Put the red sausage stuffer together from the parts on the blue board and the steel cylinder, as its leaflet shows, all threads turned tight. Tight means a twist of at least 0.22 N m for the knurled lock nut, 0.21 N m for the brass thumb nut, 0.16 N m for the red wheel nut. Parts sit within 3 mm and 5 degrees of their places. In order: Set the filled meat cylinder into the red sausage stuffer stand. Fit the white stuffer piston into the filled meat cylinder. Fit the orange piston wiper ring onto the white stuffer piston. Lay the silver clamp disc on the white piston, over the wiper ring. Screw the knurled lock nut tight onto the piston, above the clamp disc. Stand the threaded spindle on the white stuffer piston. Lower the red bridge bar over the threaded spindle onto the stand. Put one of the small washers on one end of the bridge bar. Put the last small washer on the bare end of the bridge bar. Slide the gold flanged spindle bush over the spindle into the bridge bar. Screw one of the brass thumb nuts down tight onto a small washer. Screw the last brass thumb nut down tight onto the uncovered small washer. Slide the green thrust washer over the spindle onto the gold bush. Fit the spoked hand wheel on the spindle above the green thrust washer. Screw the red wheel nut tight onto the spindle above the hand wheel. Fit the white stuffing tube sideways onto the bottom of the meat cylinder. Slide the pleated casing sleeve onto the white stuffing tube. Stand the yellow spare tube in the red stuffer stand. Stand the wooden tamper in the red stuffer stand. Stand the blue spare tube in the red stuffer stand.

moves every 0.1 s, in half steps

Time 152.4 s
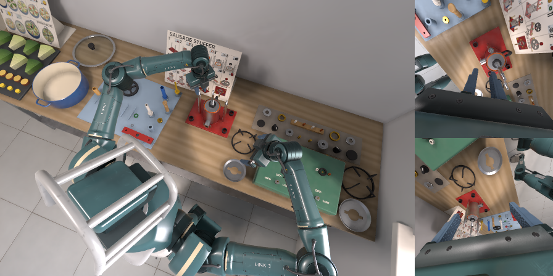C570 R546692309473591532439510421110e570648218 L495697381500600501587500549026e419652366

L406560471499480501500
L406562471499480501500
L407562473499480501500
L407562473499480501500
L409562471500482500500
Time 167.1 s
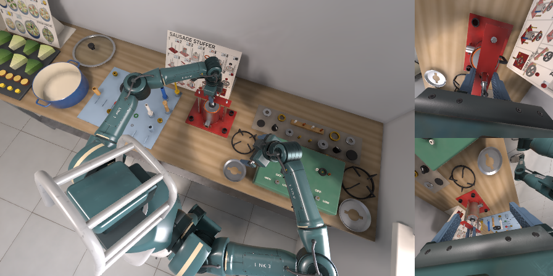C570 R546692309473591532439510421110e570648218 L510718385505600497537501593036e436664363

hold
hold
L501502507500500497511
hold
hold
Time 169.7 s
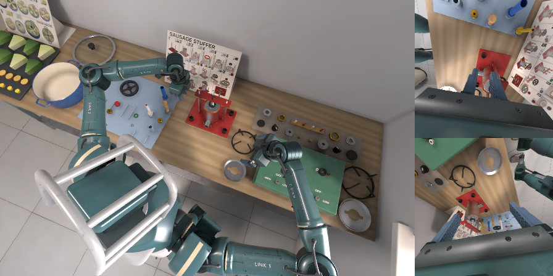C570 R546692309472591532439510421110e570648218 L472709381504600499538499592027e396659368

L398546487500500503500
L397546485
L398544487500500503500
L398544487
L398546487500500503500
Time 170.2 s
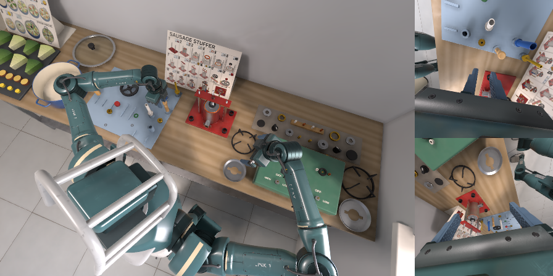C570 R546692309472591532439509421110e570648218 L448720377503600500538499592027e370667361

L398546487
L398546487500500503500
L398546487
L401548487500500503500
L404554487
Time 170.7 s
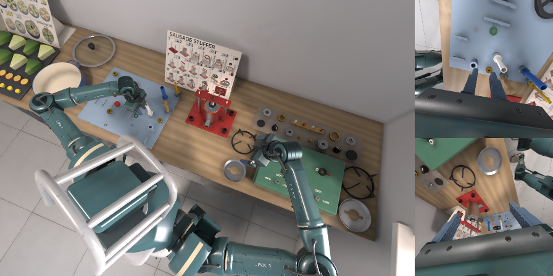C570 R546692309472591532439510421110e570648218 L418734373501600500538500592027e348674345

L407560487500500503500e446518427
L414568489e456516434
L425574492e468512447
L449578493e485502473
L472572497e499500496
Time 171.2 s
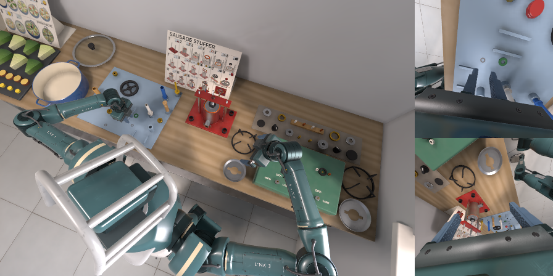C570 R546692309473591532439510421110e570648218 L397752370500600500538500592027e337677330

L490544498501500501500
L497516500
hold
hold
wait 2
L501498501
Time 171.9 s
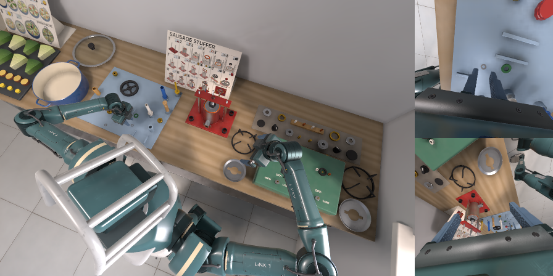C570 R546692309473591532439510421110e570648218 L396758370500600500538500592027e338677331

hold
hold
hold
L500518500
L499536499499498499500
L499544499
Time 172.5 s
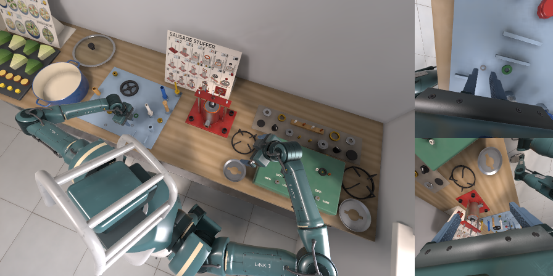C570 R546692309473591532439510421110e570648218 L396761370500600500538500593027e339677332

L499542499
L501534499
L500524500
L500512500
hold
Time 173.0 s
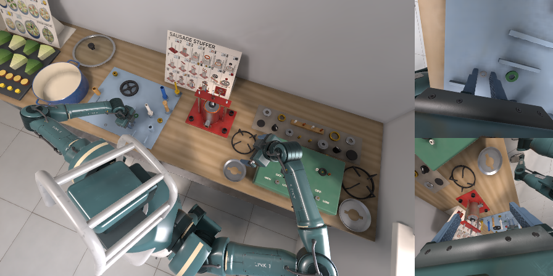C570 R546692309473591532439510421110e570648218 L396769370500600500538500593027e341676336

L499506499500500500473
hold
hold
hold
hold
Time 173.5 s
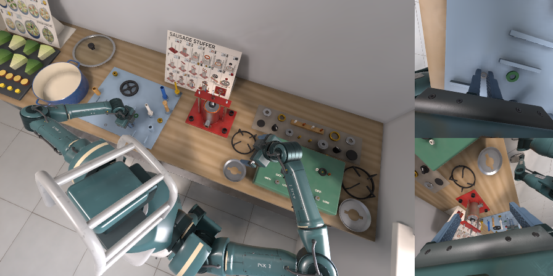C570 R546692309473591532439510421110e570648218 L396769370500600500538500593014e341676336

hold
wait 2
L499482501
L500456500
L506424500
L513404502e486506474
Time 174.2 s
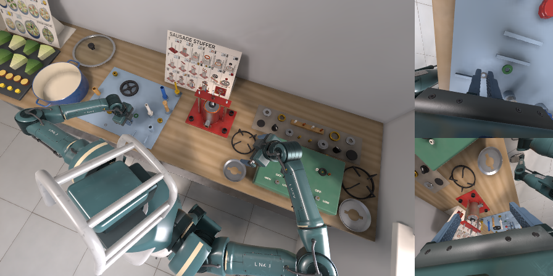C570 R546692310473591532439510421110e570648218 L396760370500600500538500593014e338676332

L527398508
L542404509
L559414512
L575424517
L586436520
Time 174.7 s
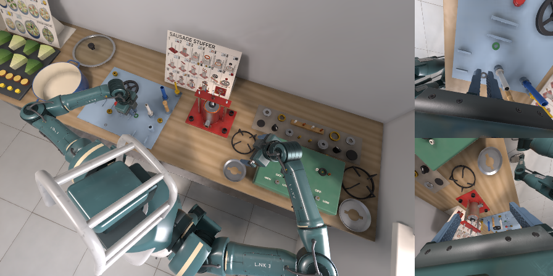C570 R546692309473591532439510421110e570648218 L409736373500600500537500593014e342675338

L594448520
L597458520
L599464522e579470568
L601466522
L601468522
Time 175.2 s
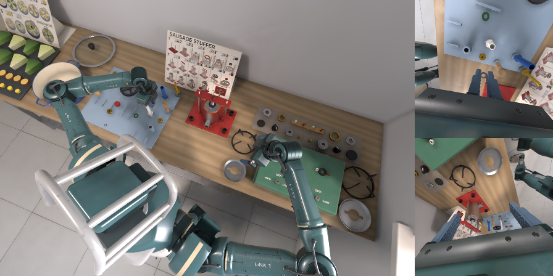C570 R546692309473591532439510421110e570648218 L437724379500600500537500593014e363668357

L601468522
L600468523
L601468522
L601468522e603476526
L601468522e603474517
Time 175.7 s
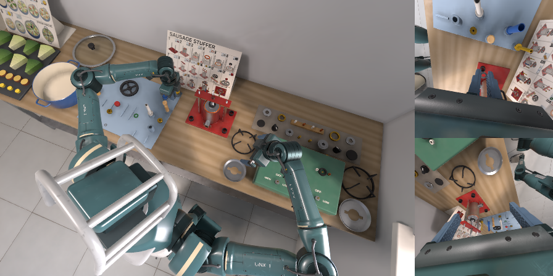C570 R546692309473591532439510421110e570648218 L462716385500600500537501593014e389662368

L601468522e604476510
L601468522
L600470523500500500500
L589474520
L575478517
